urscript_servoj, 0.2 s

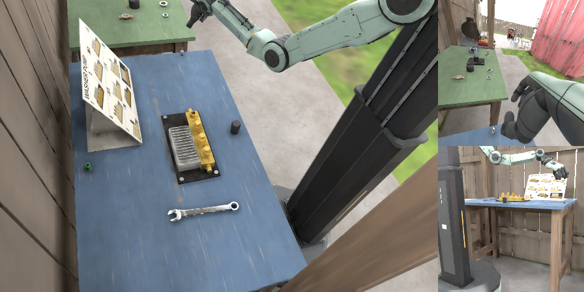R joints 64 33 65 -24 -59 70, 366 -710 1035, 33 -25 -91, -52 -85 5, 14, tips 22 33 129, 23 80 131, 8 52 90, -14 49 79. Torso joints 822. Base. Camera 678 490 1817, -25 -55 -80, -95 28 11
servoj([1.1239, 0.5794, 1.1386, -0.4253, -1.0293, 1.2177])
rq_move(223)
set_thumb([0.022, 0.033, 0.129])
set_index([0.023, 0.080, 0.131])
set_middle([0.008, 0.052, 0.090])
set_ring([-0.014, 0.049, 0.079])
set_torso([0.822])
set_base([0.000, 0.000, 0.0000])

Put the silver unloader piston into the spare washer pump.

servoj([1.1279, 0.5786, 1.1421, -0.4192, -1.0296, 1.2118])
set_middle([0.008, 0.052, 0.089])
set_ring([-0.013, 0.049, 0.080])
set_base([0.000, 0.000, 0.0172])
